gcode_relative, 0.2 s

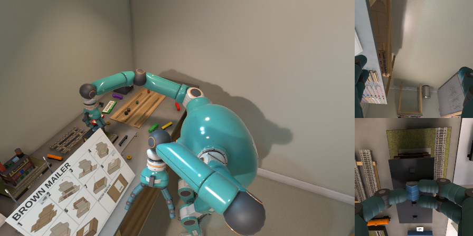R 612 -112 111, 5 0 -100, -92 39 -4, 12, tips 0 -16 130, 12 13 131, -12 13 131. L 299 381 207, 12 47 -88, -96 27 1, 126, tips 0 75 145, 12 -74 147, -12 -74 147. Base. Camera 273 717 866, -9 -77 -63, -100 6 6

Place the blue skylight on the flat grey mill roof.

T1 G91 G1 X0.0 Y0.0 Z0.0 A0.0 B0.0 C0.0 S20.8
T1 M100 (thumb) 0.0 -1.3 0.0
T1 M100 (index) 0.0 3.6 0.0
T1 M100 (middle) 0.0 3.6 0.0
